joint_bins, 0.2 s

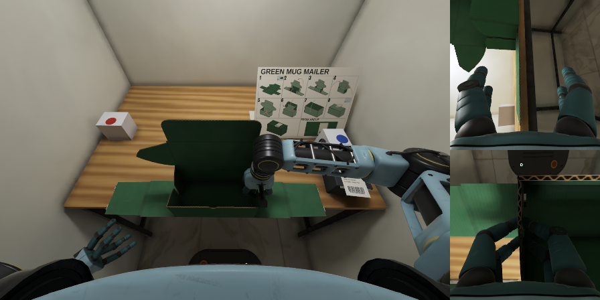R joints 64 41 -86 125 66 -90 -7, 337 -98 855, 0 0 -100, 0 100 0, 0, tips 19 -11 129, 19 1 128, -19 1 128, -19 -11 129. L joints -40 0 48 91 111 -91 -111, 214 339 780, 75 -65 -15, -17 4 -99, 112, tips 19 66 131, 19 -66 131, -19 -66 131, -19 66 131. Torso joints 696. Base. Head 0 54. Camera 124 1 1386, 58 0 -81, 0 -100 0

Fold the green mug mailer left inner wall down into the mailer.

128 128 128 128 128 128 128 0 128 128 128 128 128 128 128 128 128 128 128 128 146 128 134 86 131 133 98 255 128 128 128 128 128 128 128 128 128 128 128 128 128 128 128 128 128 128
